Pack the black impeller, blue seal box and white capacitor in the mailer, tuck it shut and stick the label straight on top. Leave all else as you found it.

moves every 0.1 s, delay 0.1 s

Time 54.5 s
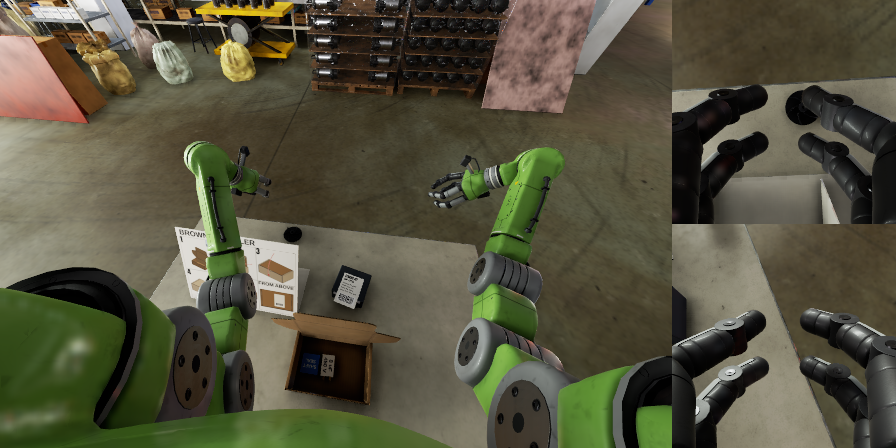C554 R584631380439572533547499588022t518481646i518519646m482519646r482481646e585606295 L438631387512585552597500477022t519519646i518481647m482481646r482519646e446616289

B517507500
hold
hold
hold
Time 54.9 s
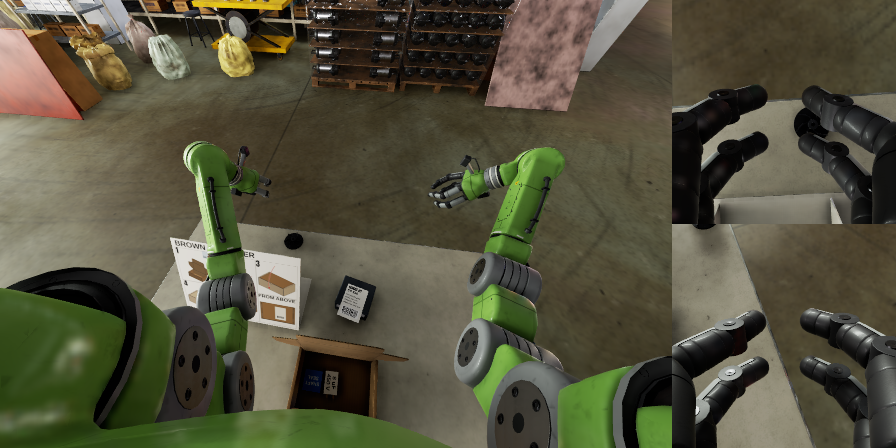C555 R585632377440573532547501588022t518481646i518519646m482519646r482481646e586605289 L438633384513585550597499477022t519519646i518481647m482481646r482519646e447616283

hold
hold
L499504507
hold
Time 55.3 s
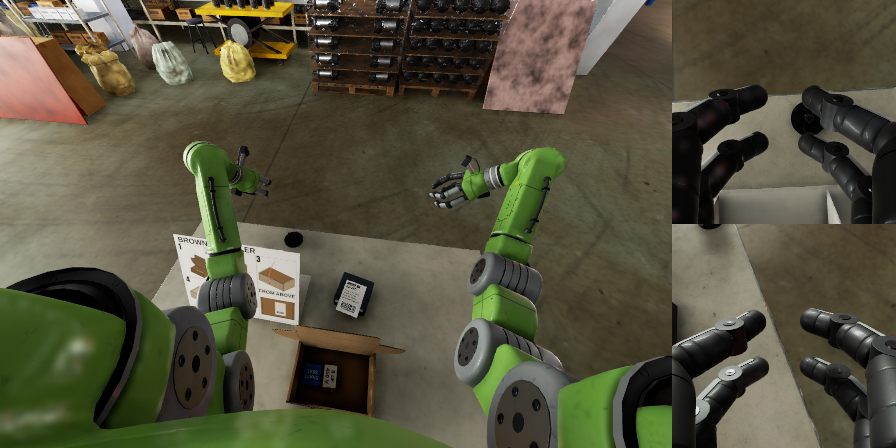C554 R584631379439573533547500588022t518481646i518519646m482519646r482481646e585606295 L438631387512585552597500477022t519519646i518481647m482481646r482519646e446616290

hold
hold
hold
L507519496496496500500t500505500i500495500m500494500r500506500
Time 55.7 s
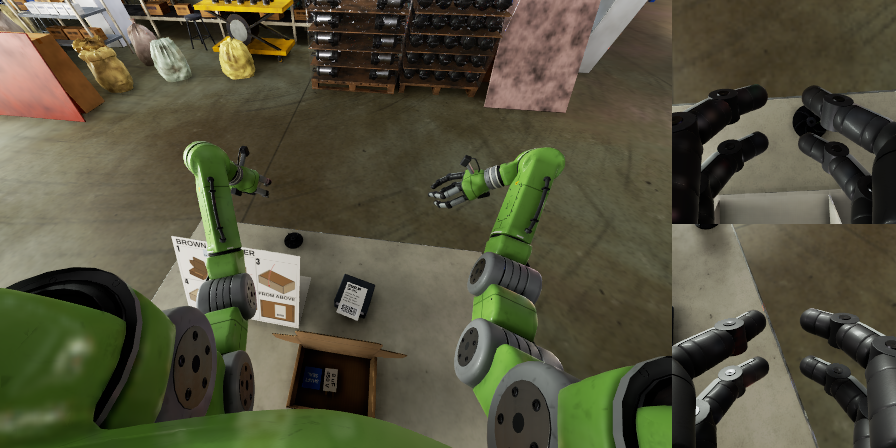C555 R585632378440573532547500588022t518481646i518519646m482519646r482481646e585605292 L438632385512585551597500477022t519519646i518481647m482481646r482519646e446616286

L514543499491492501500t500511500i500489500m500489500r500511500
L517554501489491501500t500511500i500489500m500489500r500511500
R499501502 L516553501490491501500
L515551500490491501500
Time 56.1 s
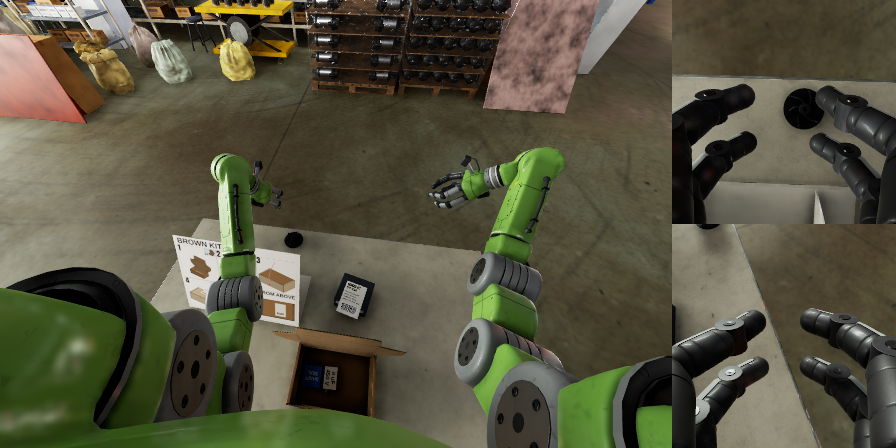C554 R584632379440573532547500588022t518481646i518519646m482519646r482481646e585606294 L443650386507591541599498488042t519529647i518471647m482471646r482529646e449619288

L515550498490491501500
L516550497491491500500
L516550497491491500500
L515550498490491501500
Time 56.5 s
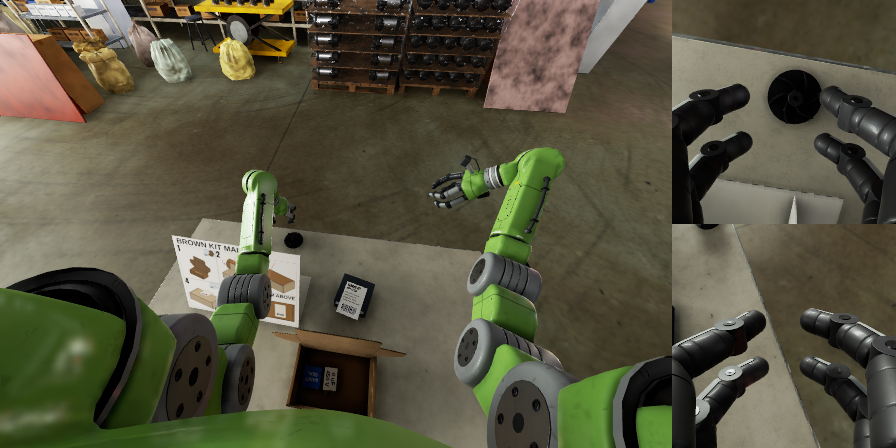C554 R584632378440573532547500588022t518481646i518519646m482519646r482481646e585606293 L450673385501596527600498501045t519531646i518469647m482469646r482531646e453621290

L514547499491491501500
L509529499495495500500
hold
hold
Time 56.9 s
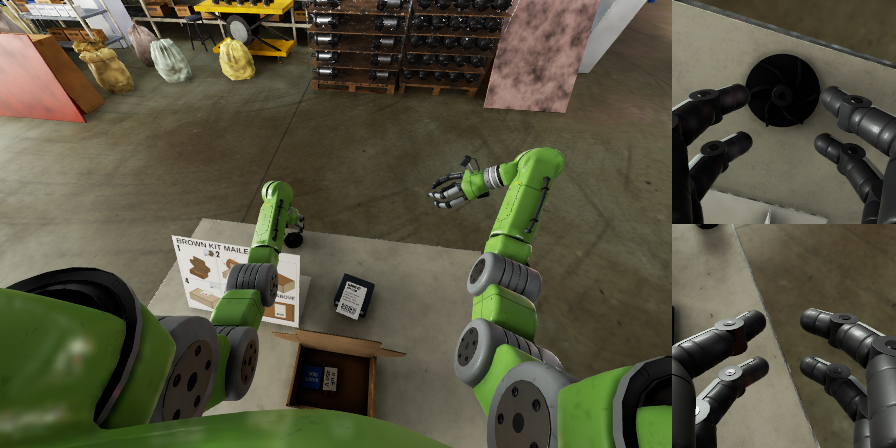C554 R584632378440573532547500588022t518481646i518519646m482519646r482481646e585606293 L455689384498599516599500511046t519531646i518469647m482469646r482531646e455621297

R499498497
L499499498500500500500
hold
L500507501497499500500
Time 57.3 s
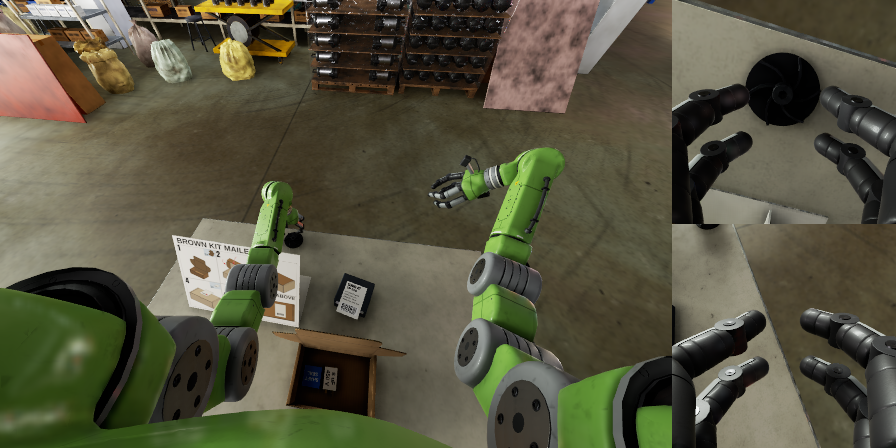C554 R584631379440573532547500588022t518481646i518519646m482519646r482481646e585606293 L455689384498599516599500511046t519531646i518469647m482469646r482531646e455621297

L500521502493499499500
Re500498501 L500529501490500499500e499491530
L499529501490500499500
L499524500493500499500
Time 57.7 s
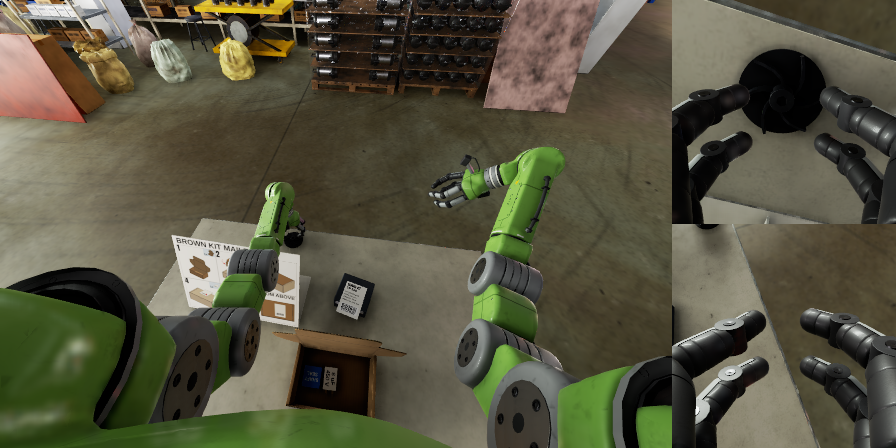C554 R584631379440573532547500588022t518481646i518519646m482519646r482481646e585605293 L455698385499600504599501512046t519531646i518469647m482469646r482531646e455618305

L499518499
L499515497
L500514497
L500511498
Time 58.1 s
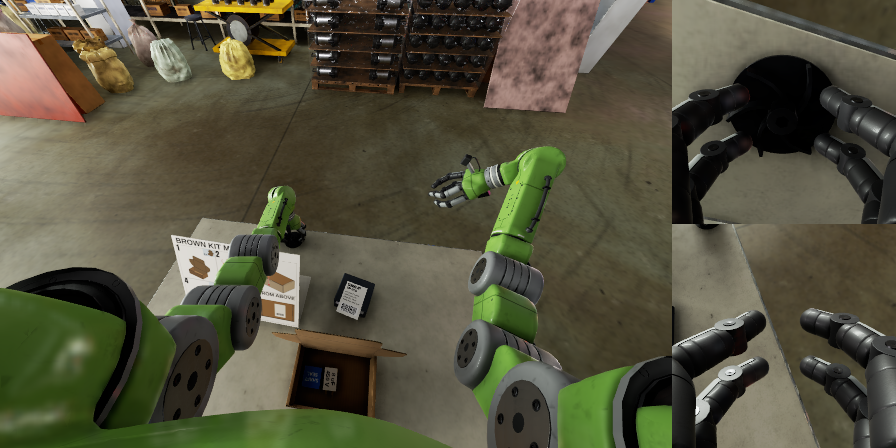C554 R584631378440573532547500588022t518481646i518519646m482519646r482481646e585605293 L455707385500600499599500512046t519531646i518469647m482469646r482531646e455614313

hold
Lt500498500i500503500m500502500r500498500
Lt500492500i500508500m500508500r500493500
Lt500489500i500511500m500511500r500489500
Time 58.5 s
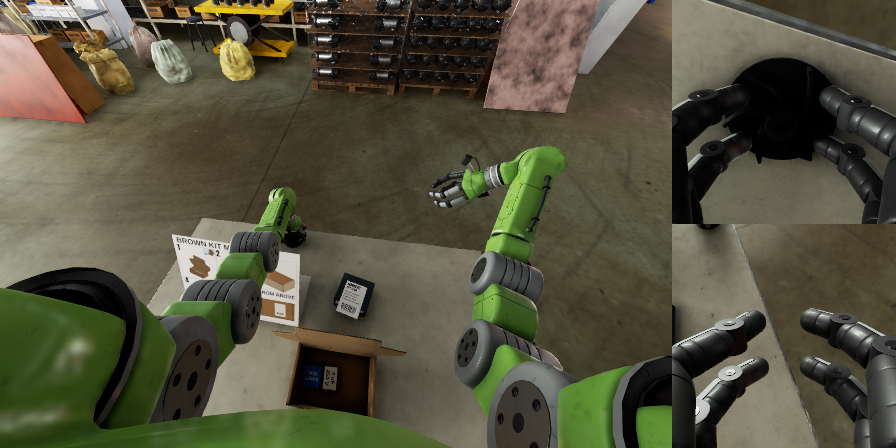C554 R584631379440573532547500588022t518481646i518519646m482519646r482481646e585605294 L455708386499600500599501512044t519530646i518470646m482470646r482530646e455614315

Lt500495499i500507499m500507499r500493499
Lt500487495i500520493m500521493r500481493
Lt500477490i500531485m500536484r500470485
Lt500475488i500532483m500538482r500469484
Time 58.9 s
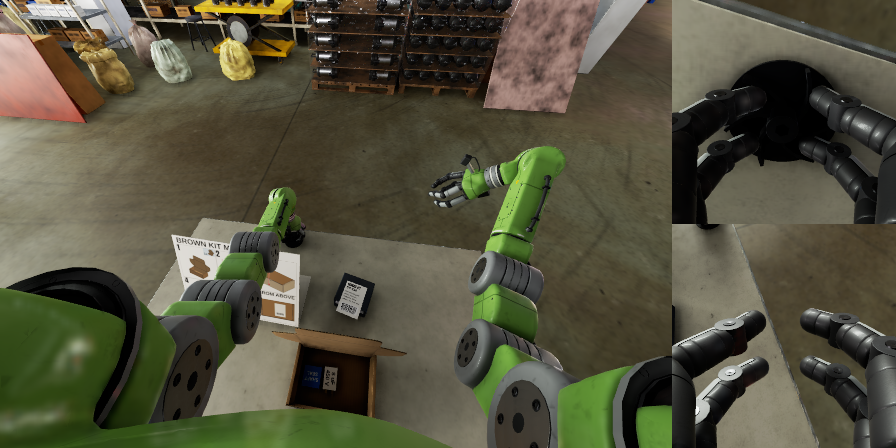C554 R584631379440573532547500588022t518481646i518519646m482519646r482481646e585604293 L455708386500600500599500512024t519523645i518483644m482476645r482514643e455614315

Lt499471487i500530484m500538481r500476488
Li500528485
Lt499472488
Li500528486
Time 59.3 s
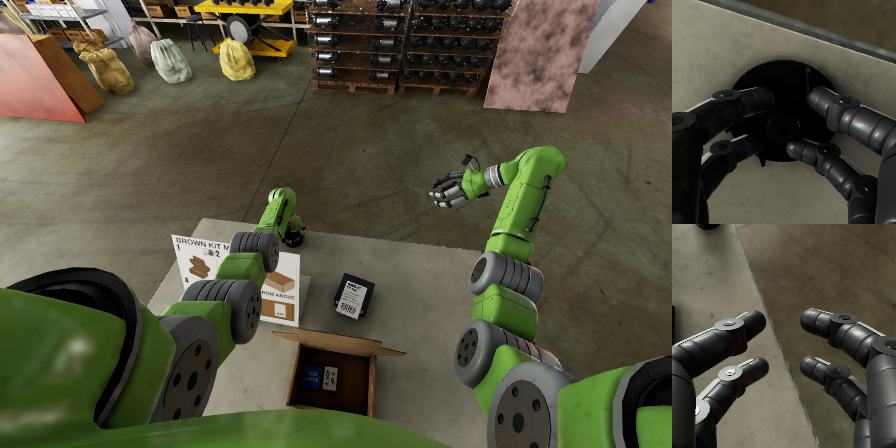C554 R584631379440573532547500588022t518481646i518519646m482519646r482481646e585605293 L455708386500600500599500512021t519522645i518485643m482477645r482510641e455614315

L499502496
L499497496
L499491495
L499486491500500500500
L498485484i500526486
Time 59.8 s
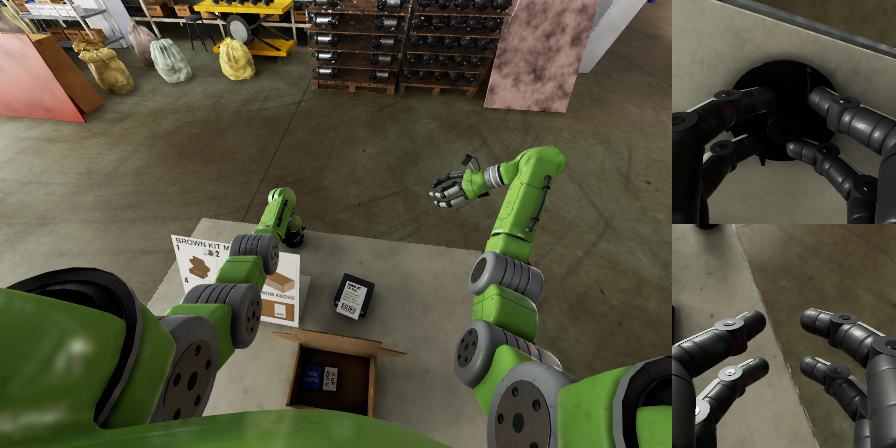C554 R584631378440573532547500588022t518481646i518519646m482519646r482481646e585604293 L455707384500600500599500512021t519523645i518486643m482477645r482510642e455615312

L497485480
L497486481t500472488i500525487m500537482
L498492488
L499497496
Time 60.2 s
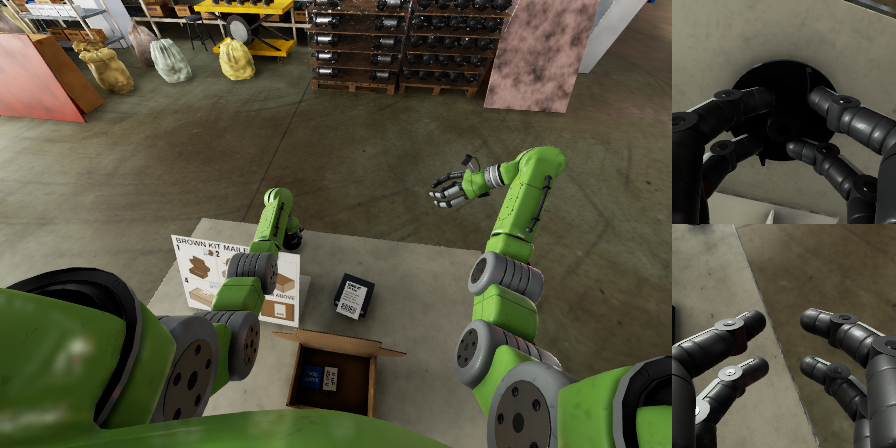C554 R584631378439573532547500588022t518481646i518519646m482519646r482481646e585605293 L454701378500600500599500512021t519523645i518486643m482477645r482510642e455619302

Lt500473489i500524488m500537483r500478488
hold
hold
Lt499475489i500522489m500535483r500479488
